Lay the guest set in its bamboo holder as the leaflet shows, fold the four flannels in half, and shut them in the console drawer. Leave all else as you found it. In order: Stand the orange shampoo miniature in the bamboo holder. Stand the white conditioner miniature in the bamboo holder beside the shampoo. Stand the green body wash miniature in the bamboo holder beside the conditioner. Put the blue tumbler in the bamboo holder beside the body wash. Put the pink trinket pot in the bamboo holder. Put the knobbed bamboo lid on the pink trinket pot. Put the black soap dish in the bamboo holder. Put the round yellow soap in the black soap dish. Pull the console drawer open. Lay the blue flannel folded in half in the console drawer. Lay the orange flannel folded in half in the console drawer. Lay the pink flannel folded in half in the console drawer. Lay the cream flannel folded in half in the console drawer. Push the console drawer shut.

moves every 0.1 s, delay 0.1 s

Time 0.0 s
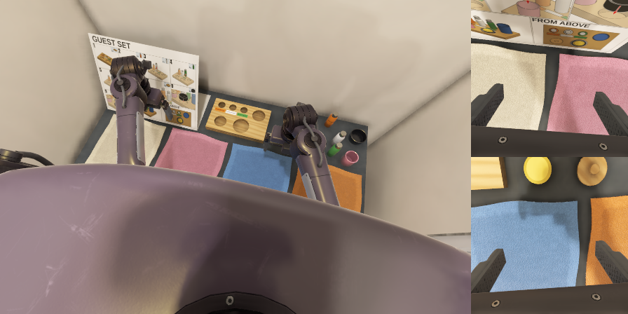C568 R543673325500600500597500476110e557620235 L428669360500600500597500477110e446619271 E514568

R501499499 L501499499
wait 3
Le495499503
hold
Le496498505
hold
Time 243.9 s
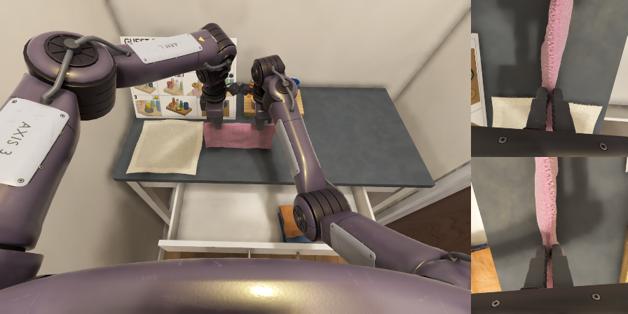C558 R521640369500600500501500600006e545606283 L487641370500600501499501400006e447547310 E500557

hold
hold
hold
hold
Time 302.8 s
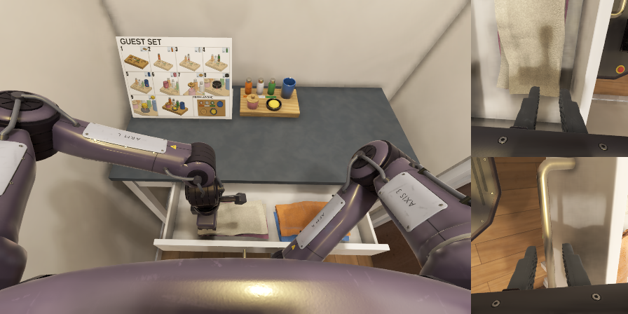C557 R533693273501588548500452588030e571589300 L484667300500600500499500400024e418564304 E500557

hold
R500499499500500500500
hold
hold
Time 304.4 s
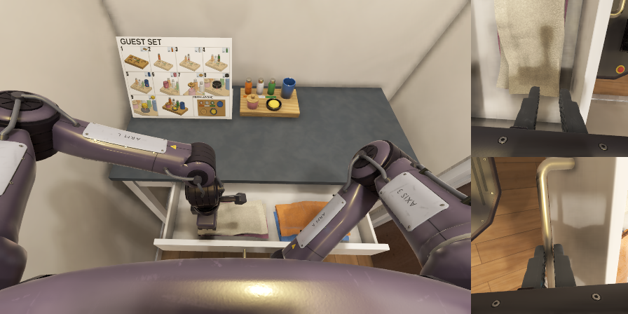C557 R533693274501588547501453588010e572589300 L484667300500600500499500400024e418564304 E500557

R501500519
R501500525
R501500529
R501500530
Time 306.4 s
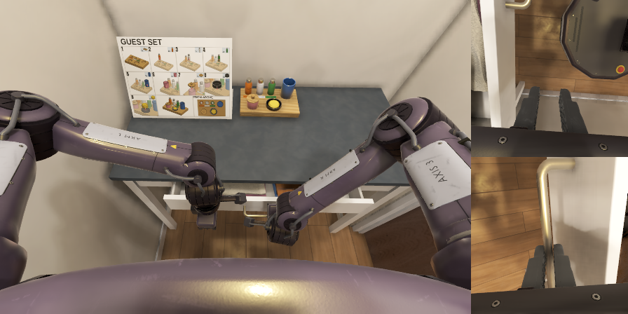C557 R533693312501589546500454589010e576570308 L484667300500600500499500400024e418564305 E500557

R502500530
R502500530
R502500527
R502499525
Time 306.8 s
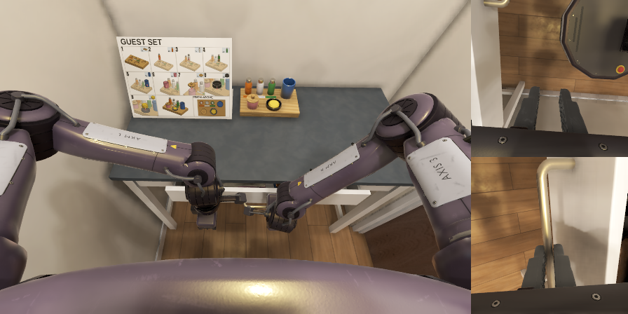C557 R533693320501589546500454589010e576568309 L484667300500600500499500400024e418564305 E500557

R502499523
R502499522
R502499520
R502499518
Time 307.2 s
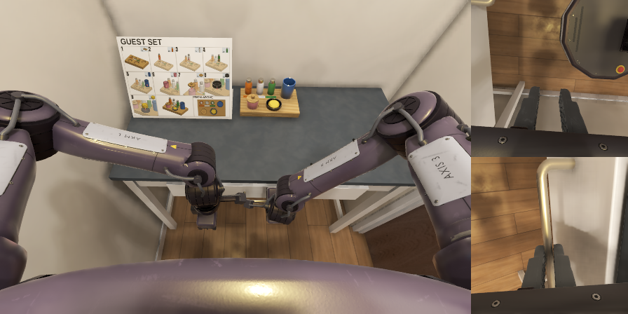C557 R533693325501589546500454589010e576567309 L484667300500600500499500400024e418564305 E500557

R502499517
R502499516
R502499515
hold
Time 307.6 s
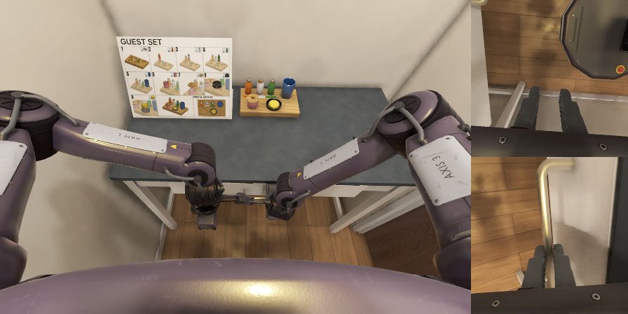C557 R533693328501589546500454589010e576567309 L484667300500600500499500400024e418564305 E500557

hold
R502499511
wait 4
R502499512e502502499
R502499513e506505497
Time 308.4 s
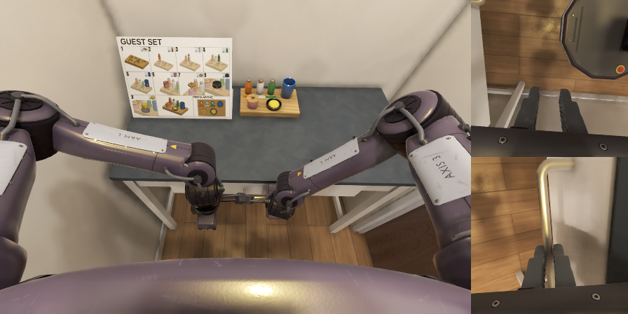C557 R533693328501589546500454589010e576567309 L484667300500600500499500400024e418564304 E500557

R502499513e506505497
R502499512e505505497
R502499512e505505497
R502499512e505504497
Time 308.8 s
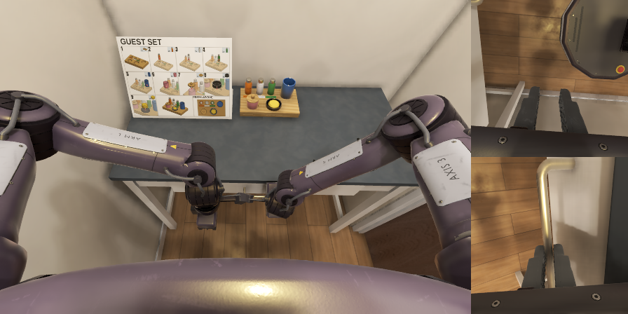C557 R533693330501589546500454589010e579568307 L484667300500600500499500400024e418564304 E500557

R502499513e505504497
R502499513e505504497
R502499514e505504497
R502499515e505504497
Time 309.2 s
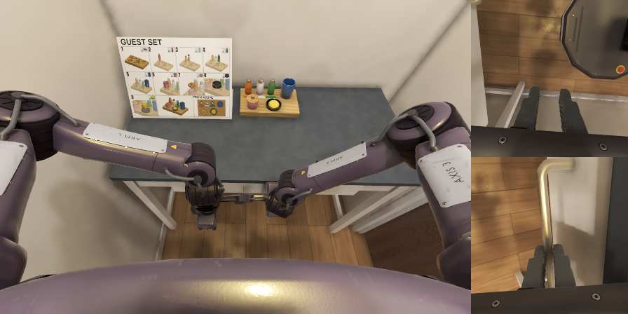C557 R533693330501589546500454589010e582570306 L484668300500600500499500400024e418564305 E500557

Re504505497
R500500500500500500500e499500500
R501500501502500500500
hold
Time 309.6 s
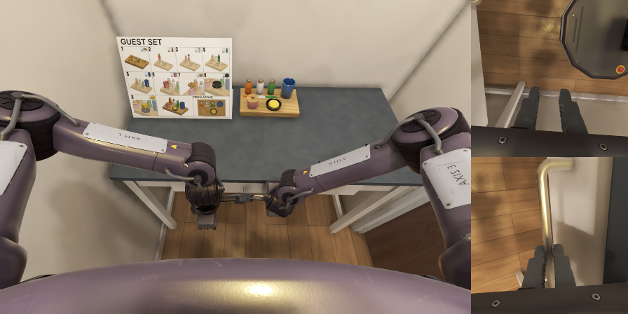C557 R533693330501589546500454589010e584572305 L484668300500600500499500400024e418564305 E500557

R501500501
hold
hold
R501500501501501500518
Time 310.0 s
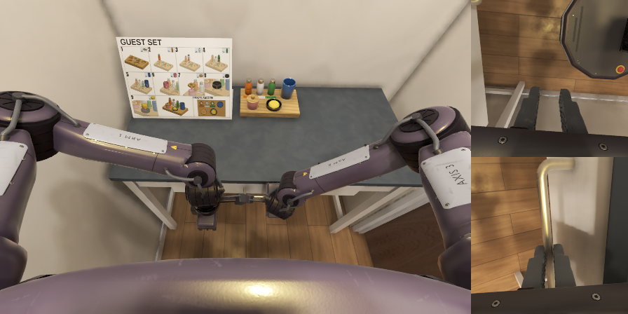C557 R533693329501588547500453588010e584571305 L484668299500600500499500400024e418564304 E500557

R502500501502501500500
hold
hold
R500499499
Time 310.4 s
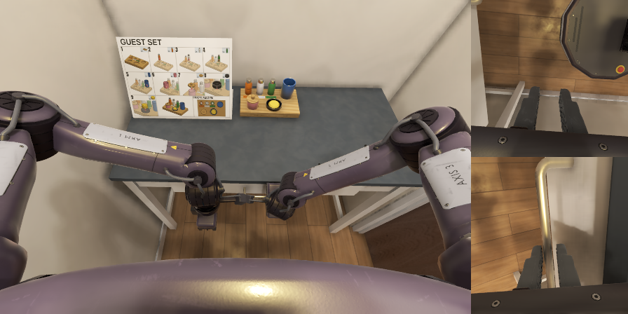C557 R534693330501588548501452588024e584572304 L484668299500600500499500400024e418564304 E500557

hold
hold
hold
R499495497 L500500499500500500513
R499489493e510499497 L500500499500500500525
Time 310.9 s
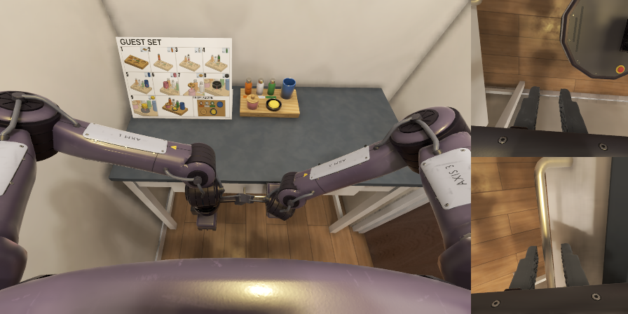C557 R533693329501588548501452588028e584572304 L484668299500600500499500400024e418564304 E500557

R499483490e518500493
R499480487e521501490 L500499499500500500535
R499478484e522503487
R500479481500500500508e520502488 L500500499500500500518
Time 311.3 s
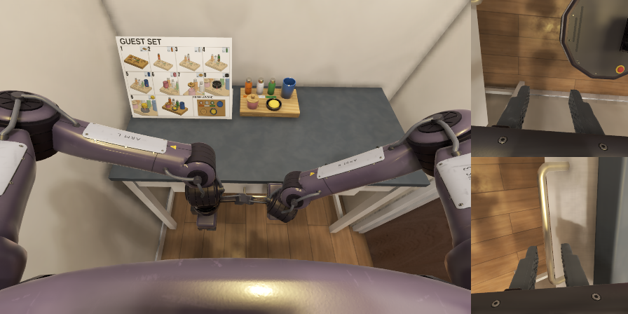C557 R533686325501588548501452588028e591571301 L484667299500600500499500400055e418564303 E500557

R501481478
R501484475500500500540 L500499499500500500512
R501486474
R501488473500500500540 L499499499500500500512
